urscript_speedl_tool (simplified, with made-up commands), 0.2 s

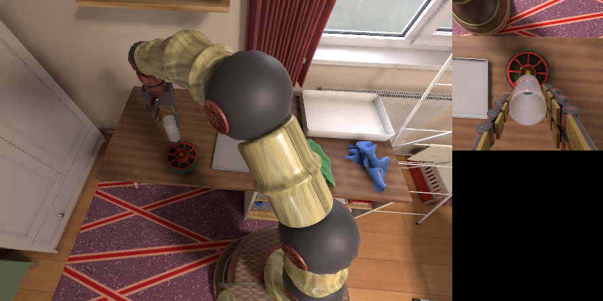R -213 631 490, 0 100 0, -100 0 2, 49. Camera 926, 0 86 50, 100 0 0

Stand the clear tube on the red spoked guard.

speedl(in_tool([0.001, 0.001, 0.149, 0.00, 0.00, 0.00]), a=5)
rq_move(171)
